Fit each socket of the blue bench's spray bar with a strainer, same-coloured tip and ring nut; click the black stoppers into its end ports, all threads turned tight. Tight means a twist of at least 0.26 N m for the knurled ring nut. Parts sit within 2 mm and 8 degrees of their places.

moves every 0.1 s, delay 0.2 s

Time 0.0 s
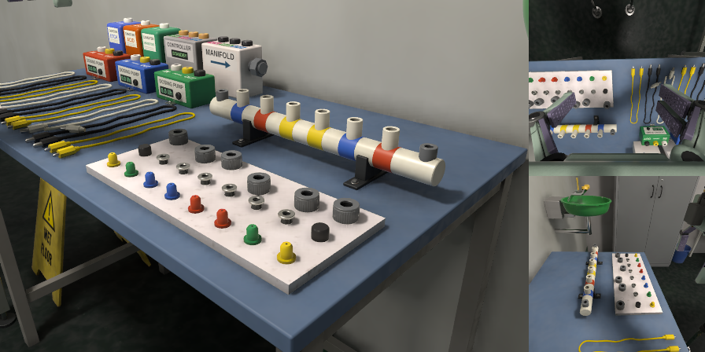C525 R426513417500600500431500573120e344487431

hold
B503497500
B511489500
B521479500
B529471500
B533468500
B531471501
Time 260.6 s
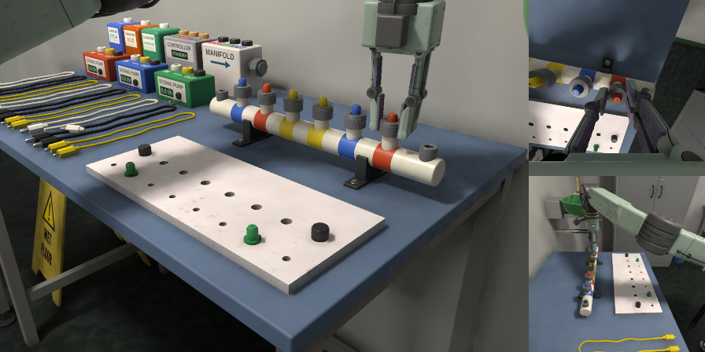C525 R540549401500600500571500430029e453503415

R500500500500557500500
R500500500500557500500
R500500500500558500500
R500500500500558500500
R500500500500558500500
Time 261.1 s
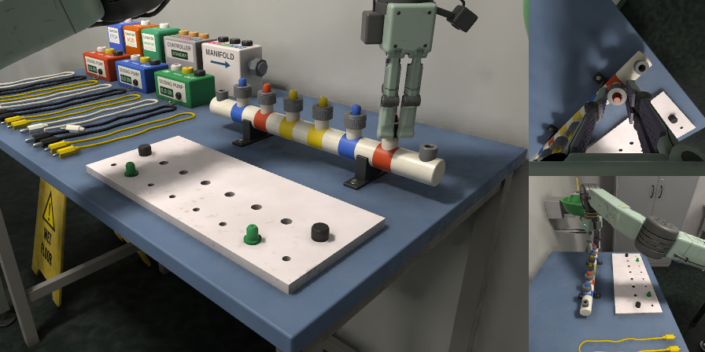C525 R540549401500600500489500401029e453505416

R500500500500557500500
R500500500500558500500
R500500500500558500500
R500500500500557500500
R500500500500558500500
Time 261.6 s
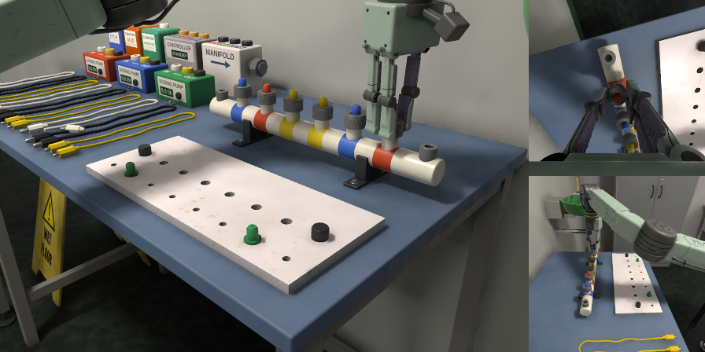C525 R540549401500600500406500467029e453508417

R500500500500558500500
R500500500500558500500
R500500500500558500500
R500500500500558500500
R500500500501557500500
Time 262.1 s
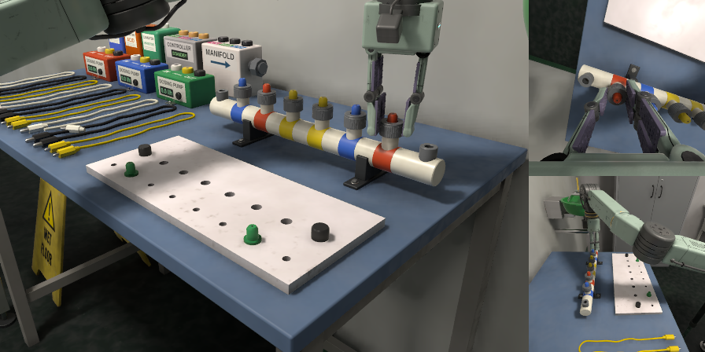C525 R540549401500600500421501562029e454509417

R500500500501553500510
R500500500501535500507
R500500500500515500500
hold
hold
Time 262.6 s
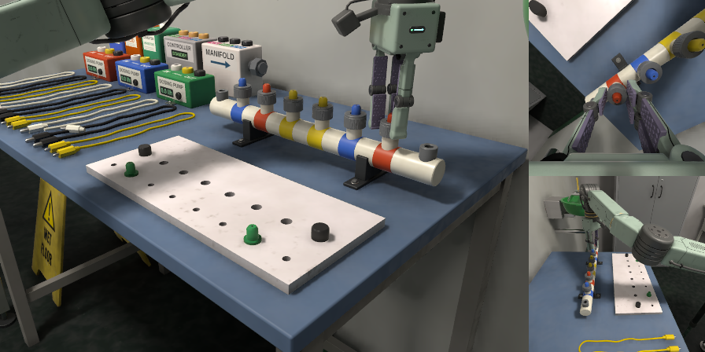C525 R540549401500600500489500599034e454510417

hold
R500500500501496500500
R500500500501477500500
R500500500500457500500
R500500500499446500500
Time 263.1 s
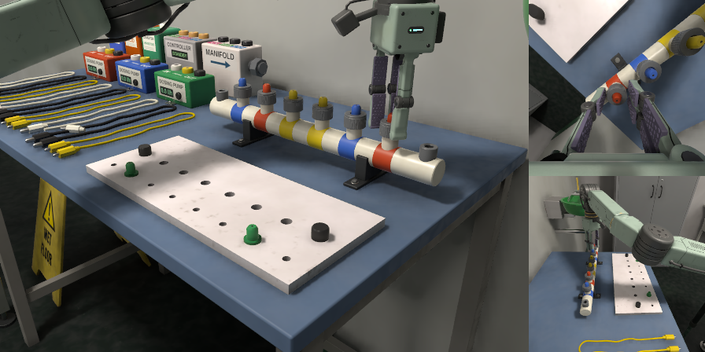C525 R540549401500600500487500599036e454510417

R500500501500444500500
R500500500500443500500
R500500500500442500500e500500500
R500500500500443500500
R500500500500443500500
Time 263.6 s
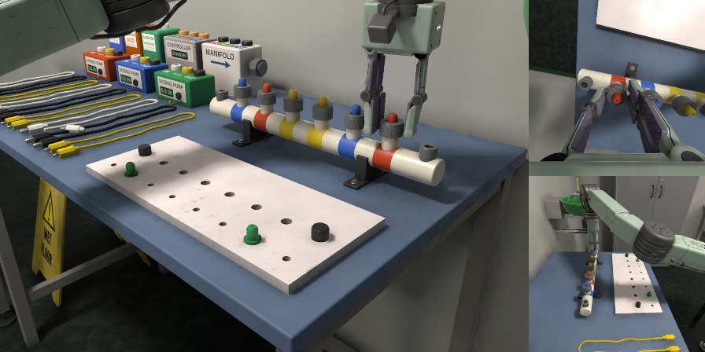C525 R540549401500600500411500546036e454509417

R500499500500444500500
R500499500500443500500
R500500500500442500500
R500501500500443500500
R500500500500442500500
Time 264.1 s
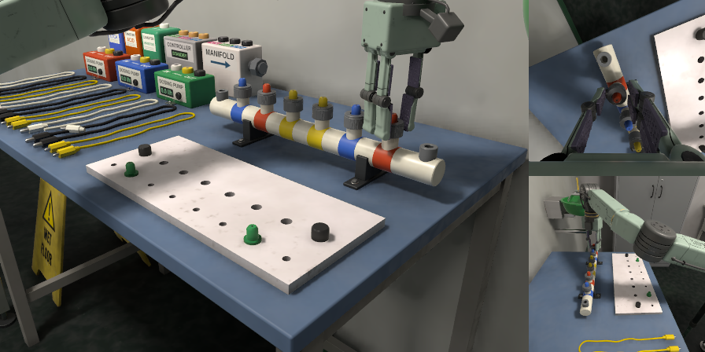C525 R540549401500600500413500450036e454507416

R500500500500443500500
R500500500500443500500
R500500500500444500500
R500500500500442500500
R500500500500442499500
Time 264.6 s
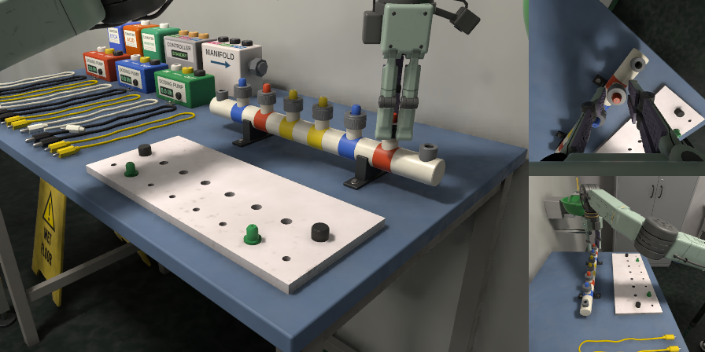C525 R540549401500600500496500400036e453505416

R500499500500442499500
R499500501500443500500
R500500500500443500500
R500500500500443500500
R500500500500443500500
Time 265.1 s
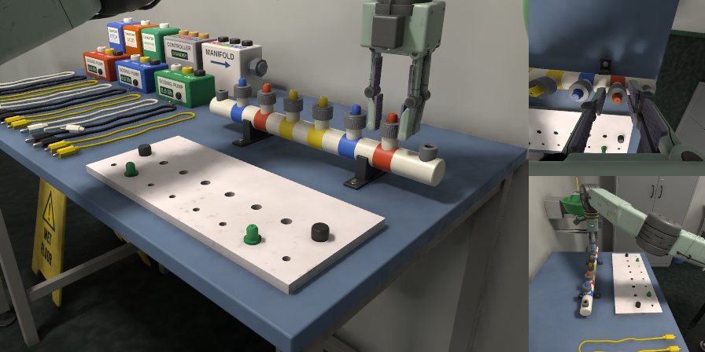C525 R540549401500600500583500444036e452502416

R500500500499443500500
R500500499499444500500
R500499500500442500500
R500500500500442500500e499496499
R500500500500447500500
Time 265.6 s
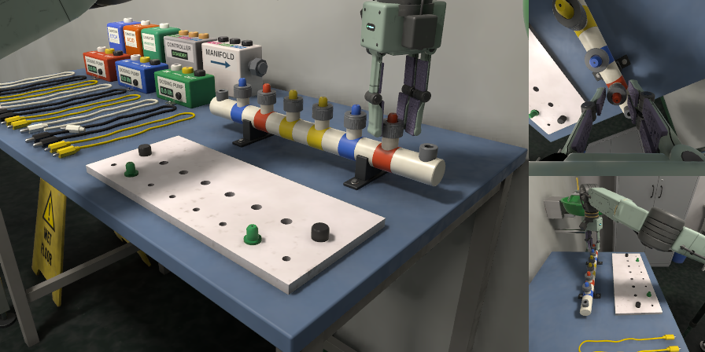C525 R540549401500600500587500549036e451498414

R500500500500465500500
R500500500
hold
R500500500500500500488
R500500500
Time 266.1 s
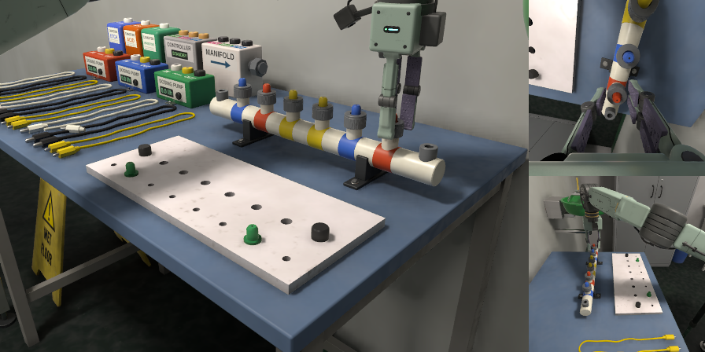C525 R540549401500600500551500586036e451497414

hold
hold
hold
hold
hold
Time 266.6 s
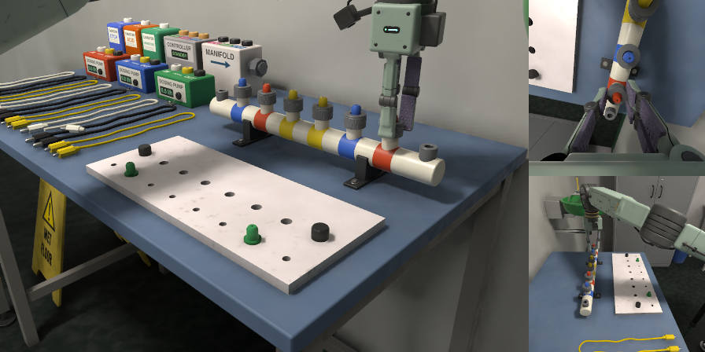C525 R540549400500600500551500586029e451497414

hold
R500500501500523500500
R500500501500545500500
R500500501500556500500
R500500500500557500500
R500500500500557500500
R500500500500557500500
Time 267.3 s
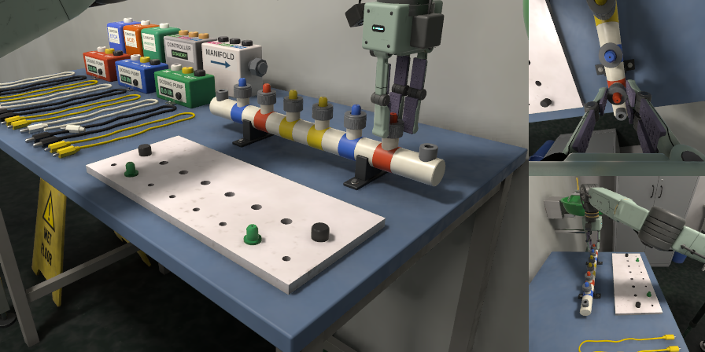C525 R540549401500600500586500551029e451499415

R500500500500556500500
R500500500500557500500
R500500500500557500500
R500500500500557500500
R500500500500557500500
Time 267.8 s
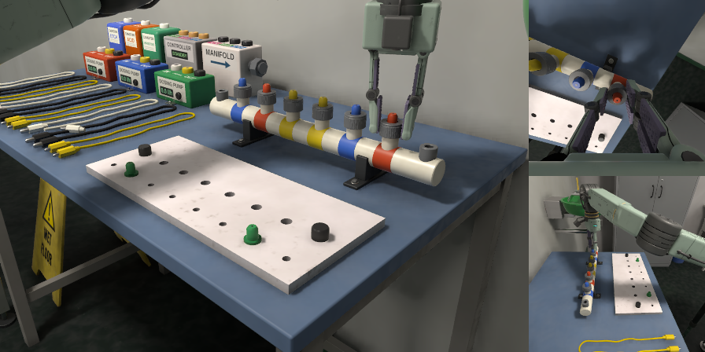C525 R540549401500600500589500454029e452502416

R500500500500558500500
R500500500500557500500
R500500500500558500500
R500500500500558500500
R500500500500557500500
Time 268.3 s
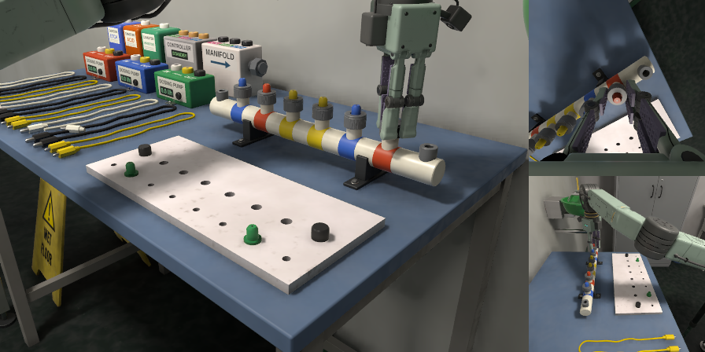C525 R540549401500600500498500400029e453506416

R500500500500557499500
R500500500500556499500
R500500500500557500500
R500500500500558500500
R500500500500557500500
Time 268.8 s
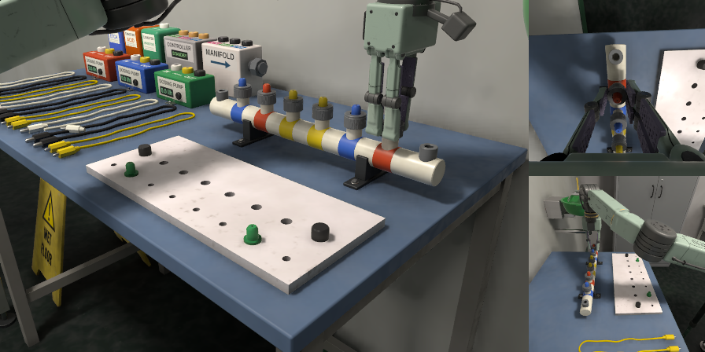C525 R540549401500600500420500440029e453507417

R500500500500557500500
R499500500500558499500
R499500500500557499500
R499500500500557500500
R500500500500557500500
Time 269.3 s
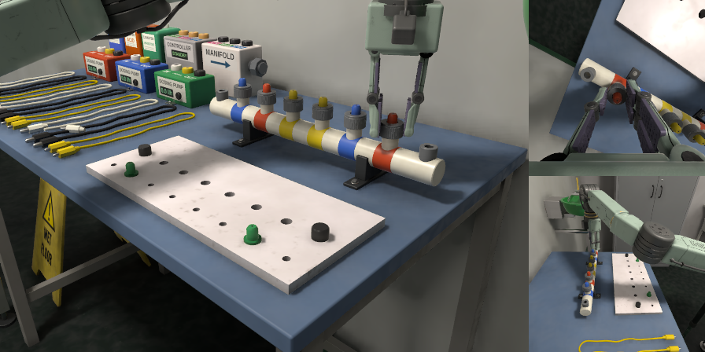C525 R541549401500600500407500536029e454509417

R500500500500558500500
R500500500500553500510
R499500500500536500507
hold
R500500500
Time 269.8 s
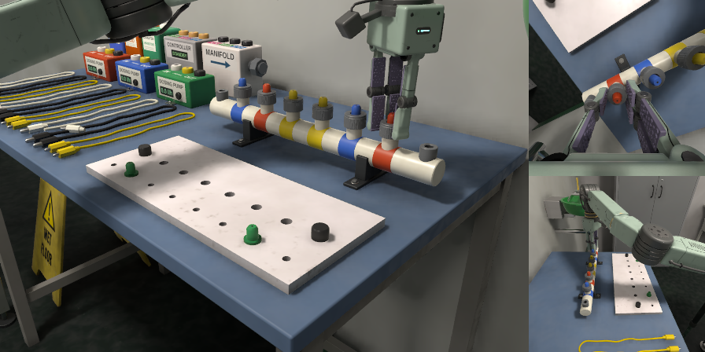C525 R540550401500600500486500599031e454511417

hold
hold
R500500500500496500500
R500500500500478500500
R500500500500459500500
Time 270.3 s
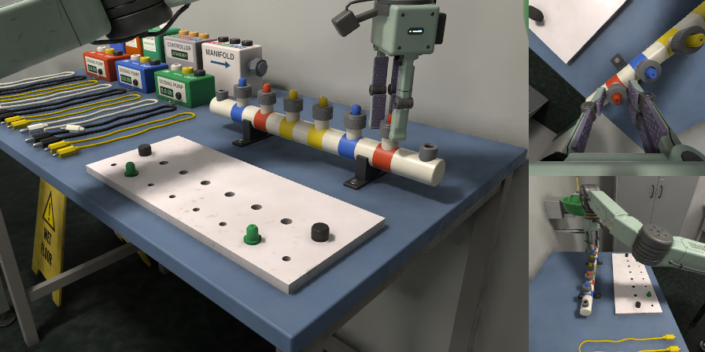C525 R540550401500600500491500600036e454511417

R500500500500448500500
R500500500500444500500
R500500500500443500500
R500500501500444500500
R500500501500445499500
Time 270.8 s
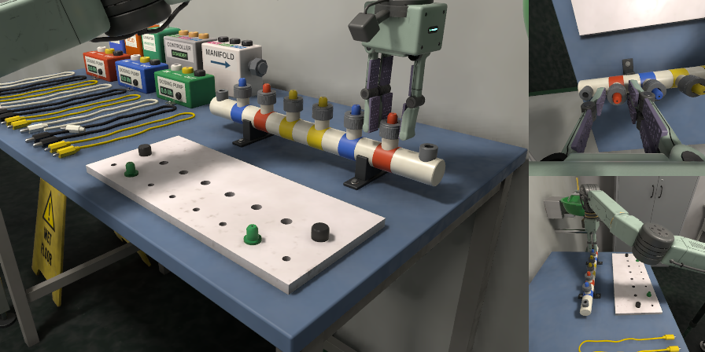C525 R540550400500600500424500565036e454509417

R500500500500445500500e500500500
R500500500500445500500
R500500499500445500500
R500500500500445500500
R500500500500445500500
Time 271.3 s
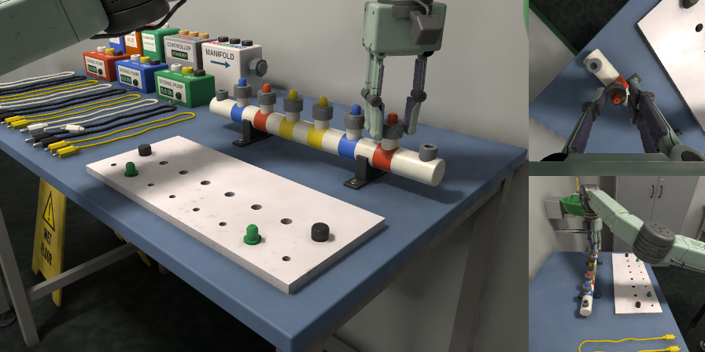C525 R540550401500600500404500473036e454508417

R500500500500445500500
R500500500500444500500
R500500500500445500500
R500500500500449500500
R500499500500466500500
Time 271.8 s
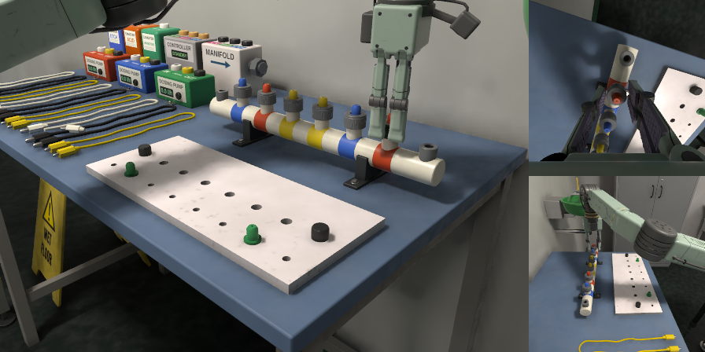C525 R540550401500600500469500405036e453506416

hold
hold
R500501500500500500479
hold
R500500500
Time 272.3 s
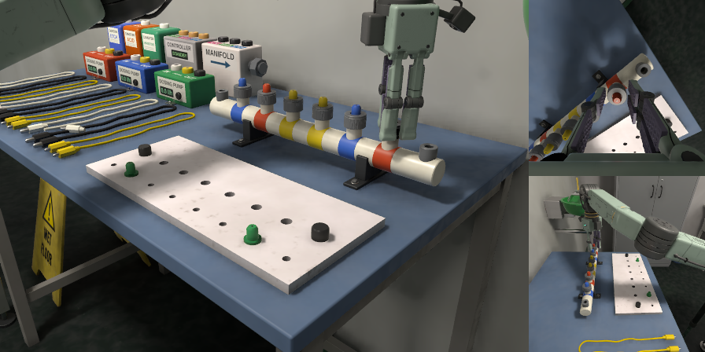C525 R540549401500600500508500400036e453505416

hold
hold
hold
R500500500500504500500
R500500500500520500500
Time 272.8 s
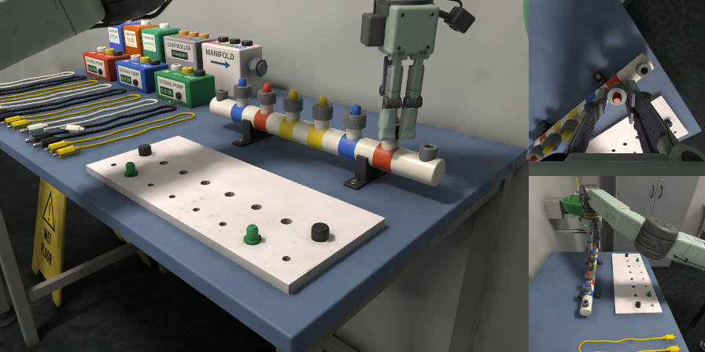C525 R540550401500600500509500400029e453505416

R500500500500538500500
R500500500500548500500
R500500500500551500500
R500500500500551500500
R500500500500551500500
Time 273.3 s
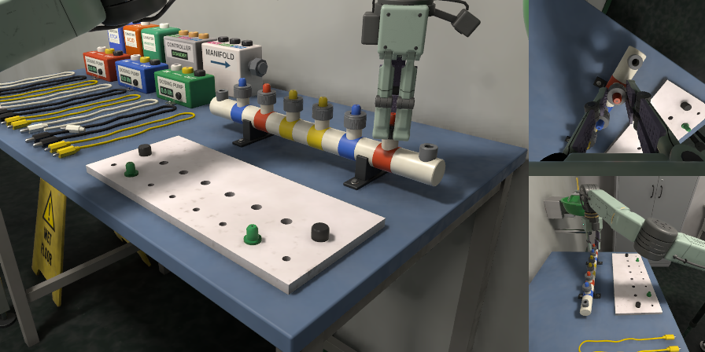C525 R540550401500600500457500410029e453506416

R500500500500550500500
R500500500500550500500
R500500500500550500500
R500500500500552500500
R500500500500550500500
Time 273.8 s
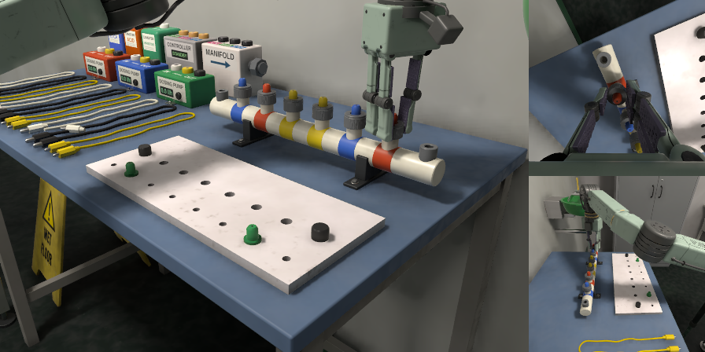C525 R540550401500600500405500468029e454508417

R500500500500548500500
R500500500500542500500
R500500500500533500500
R500500500500521500500
hold
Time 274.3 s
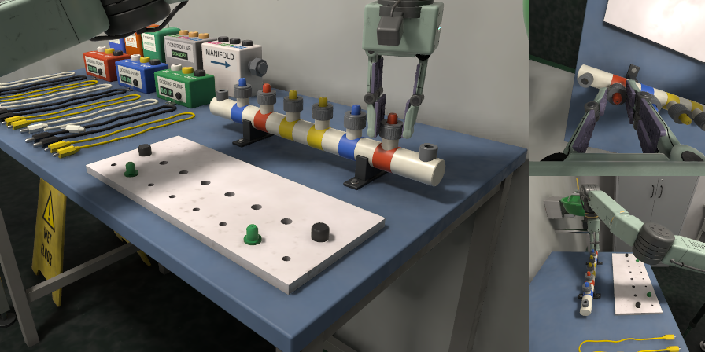C525 R540550401500600500413500549029e454509417

hold
hold
R500500500500502500510
R500500500500501500508
hold
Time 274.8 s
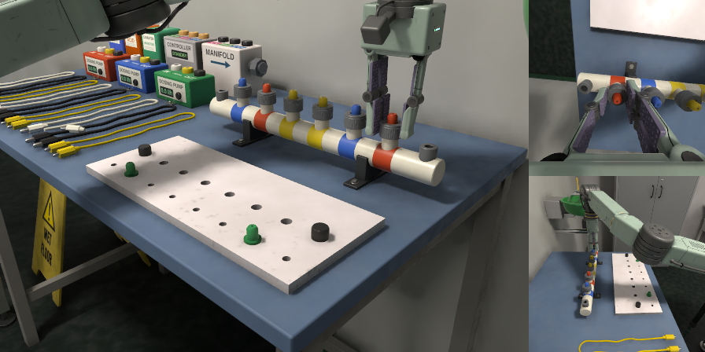C525 R540550401500600500423500563029e454510417

hold
hold
hold
R500485500
R499473499500499500500
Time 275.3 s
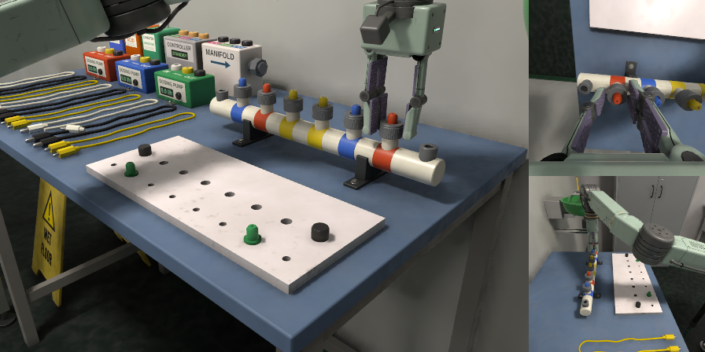C525 R540550401500600500423500564037e454510417

R496477494500490500500
R492493488500478500493
R488504483500464500500
R484506478500452500500
R482508475500447500500
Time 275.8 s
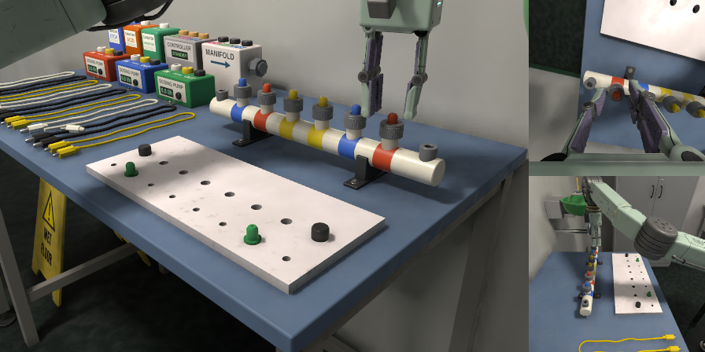C525 R538543396500600500408500540034e452505417

R483510474499446500500e492501508
R483512475499445500500
R482512475499446500500
R482511474499445500500
R482511475499446500500
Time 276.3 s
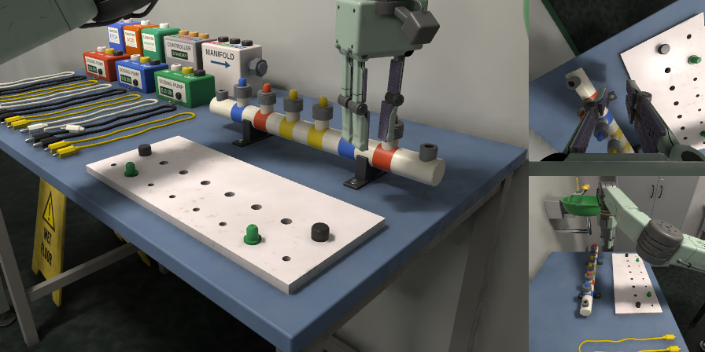C525 R529548385501600500409501458030e449505420

R483512476499446501500
R483512476499446501500
R483512475500445500500
R483512476500445500500e498497500
R486510479499445500500e500503501
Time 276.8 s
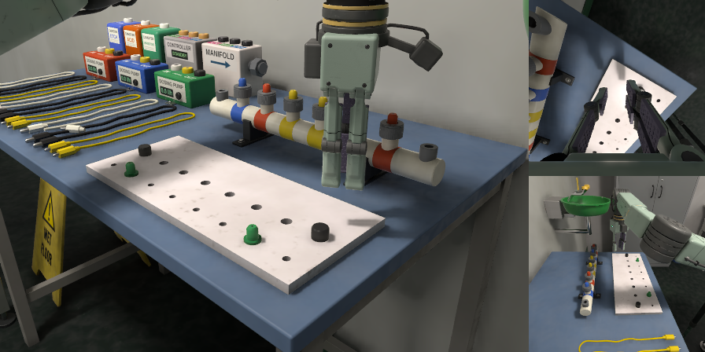C525 R520554372500600500482500402030e445501422

R488509483499447500500
R491506488500456500500e500498499
R494504492500468500500e503508502
R498502495499482500500e504512503
hold
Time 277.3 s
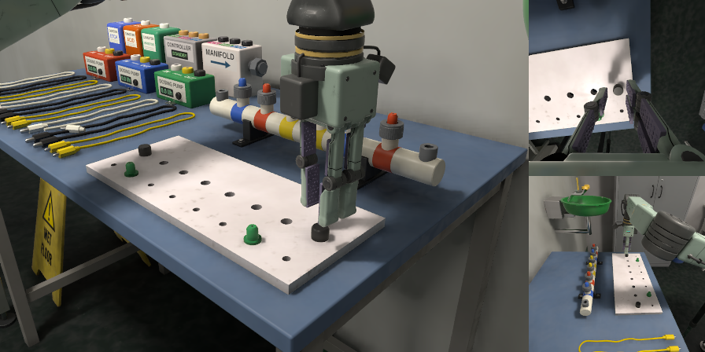C525 R513558363501600501567500426030e444501422

hold
hold
R499508500
R499516500
R500516500
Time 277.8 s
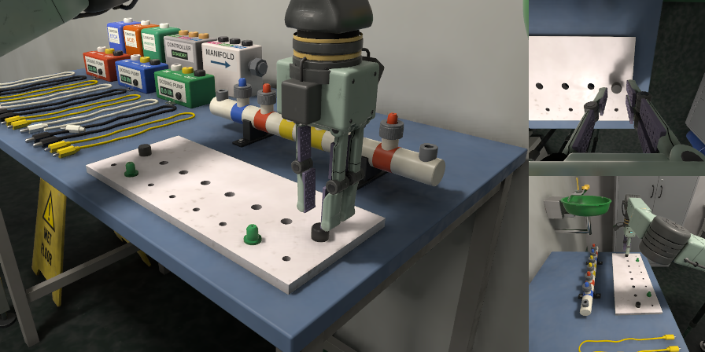C525 R513559363501600500571500430030e445502422

R501511500
R500505500
hold
hold
R500500500500500501480
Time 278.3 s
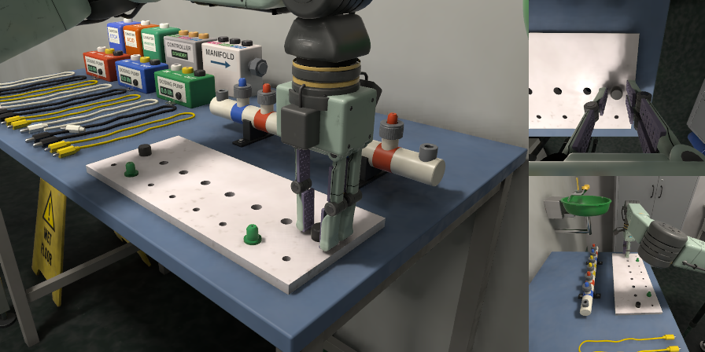C525 R513564363500600500571500429030e445505423

hold
R500500500500500500500
hold
hold
hold
hold
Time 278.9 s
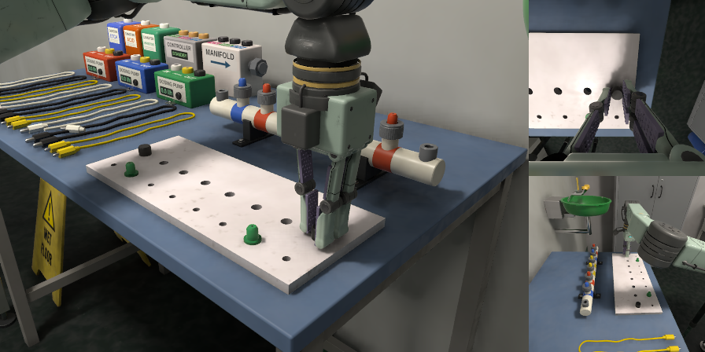C525 R513564363500600500571500429019e445505423

hold
hold
hold
R500492500
R502484502
R513479510
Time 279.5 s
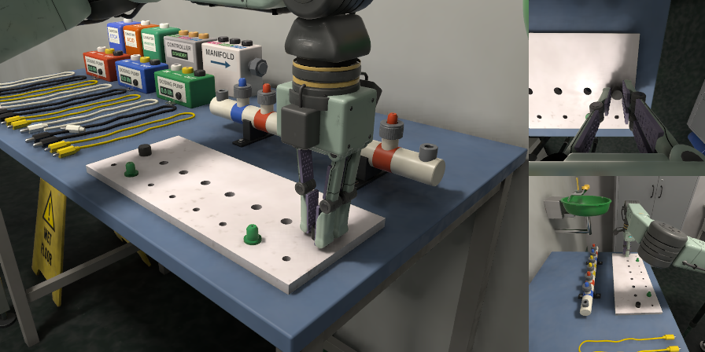C525 R513564363500600500571500429018e445505423

R526481520
R536481528
R540480532
R542479534
R543481534
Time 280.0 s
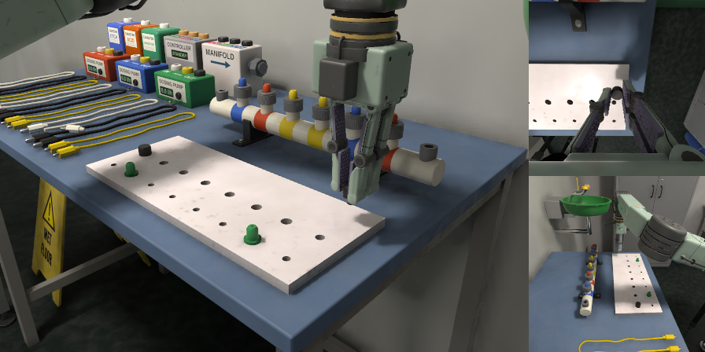C525 R526553373499600499571500429018e449502419

R543483534
R541487532
R533493526
R523499518
R512501510
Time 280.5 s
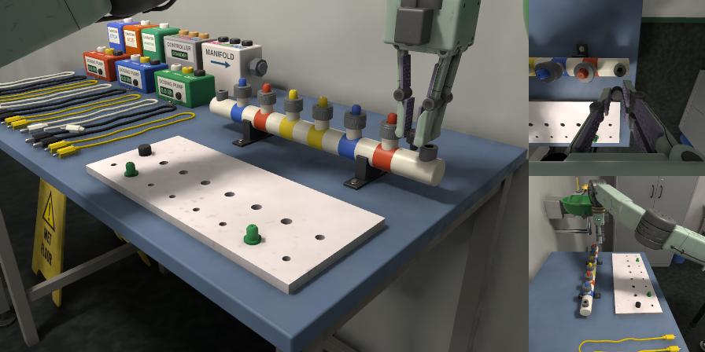C525 R546546388499600499571500430018e458502409

hold
hold
hold
hold
R500501500
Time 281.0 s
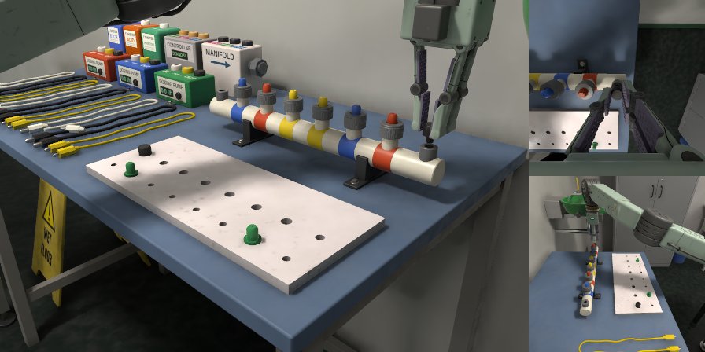C525 R550546391500600500571500429018e462503404

R500503500
R500505500
R500506500
R500506500
R500506500
R500505500
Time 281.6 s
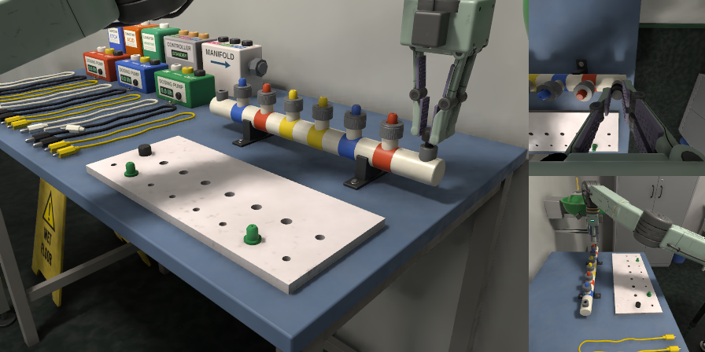C525 R550548391500600500571500430018e462504405

R500503500
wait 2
R500503500
R500505500
R500507500
R500510500
R500512500
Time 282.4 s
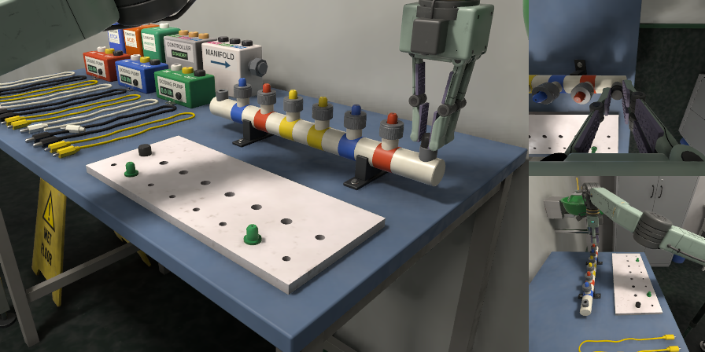C525 R550549391501600500571500429018e462505405

R500514500
hold
hold
R500515500
R500517500
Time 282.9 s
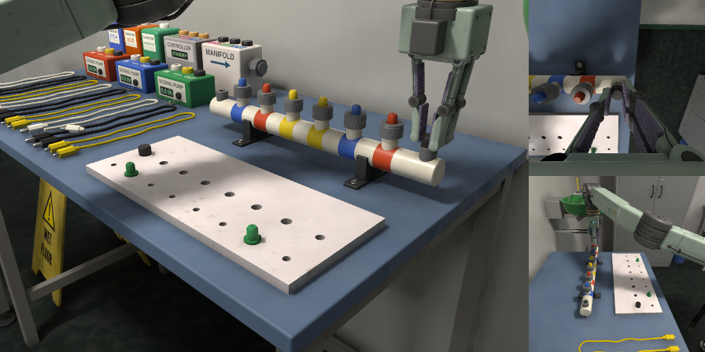C525 R550550391501600500571499430018e462505405

R500518500
R500519500
R500520500
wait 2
R500511500
R500504500
R500500500
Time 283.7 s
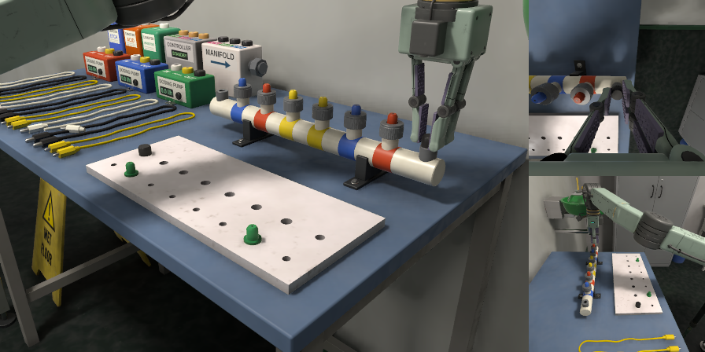C525 R550550391501600500571499430018e462505405

R500499500
hold
hold
R500498500500500500512
hold
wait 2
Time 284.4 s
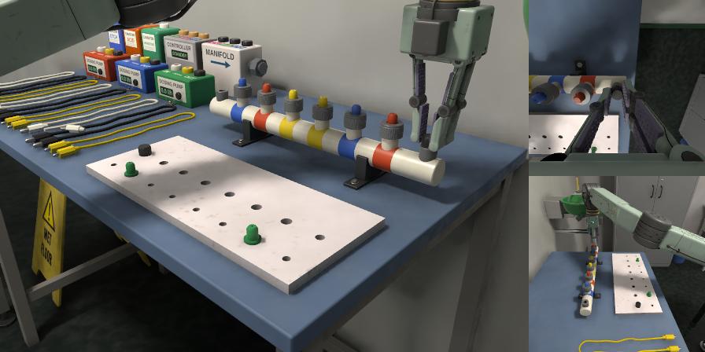C525 R550549391500600500571500430019e462504405

hold
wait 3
R500493500
R498484500
R488475503
R476472507
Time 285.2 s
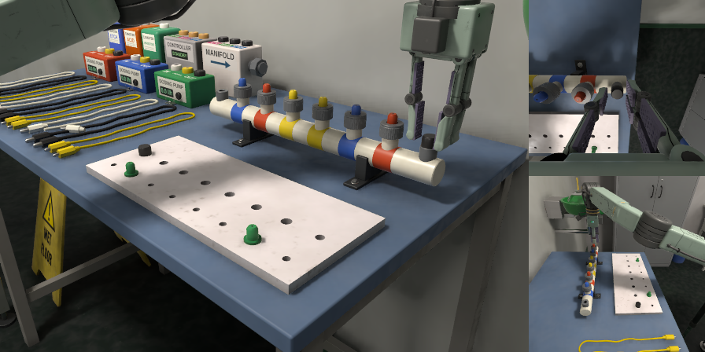C525 R550547391500600500571500430030e462503404

R461477513
R450485516
R444495519
R445502518e450499537
R444508518e449503534
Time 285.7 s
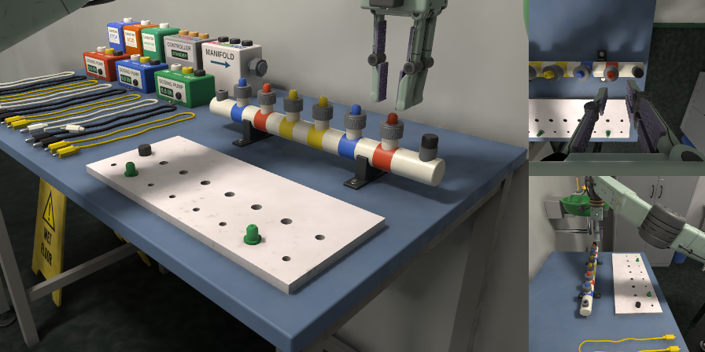C525 R533536397501600501571500430030e444496420

R445511518e449505530
R444513518
R445514517
R446516517
R445517518
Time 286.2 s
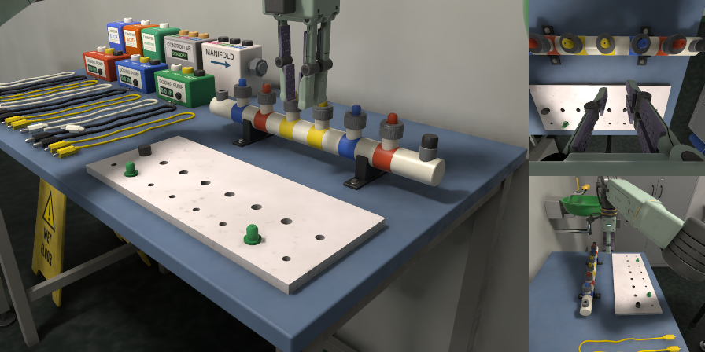C525 R507540405501600501571500430030e422497433

R446518518
R446518517
R446519517e444518506
R446520518
R448519517
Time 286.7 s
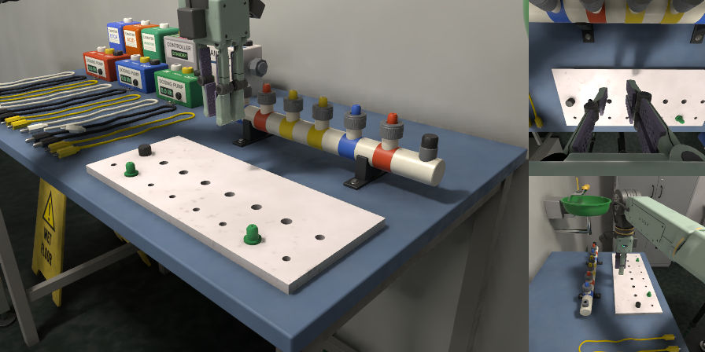C525 R480549415501600500571500430030e394502441

R450518516
R461513512
R473509509
R486504505
R495501502
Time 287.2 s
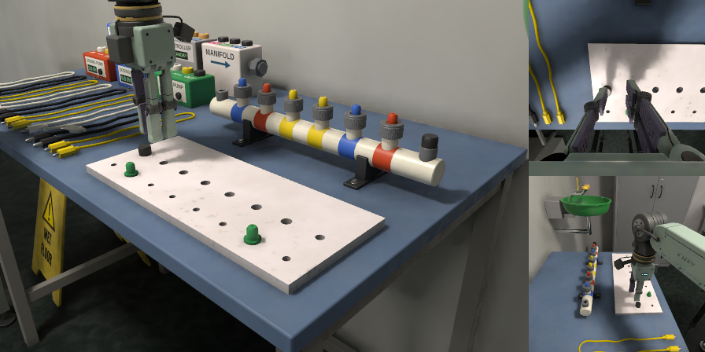C525 R455557423501600500571499430030e367511440

hold
hold
R500508500
R500516500
R500516500
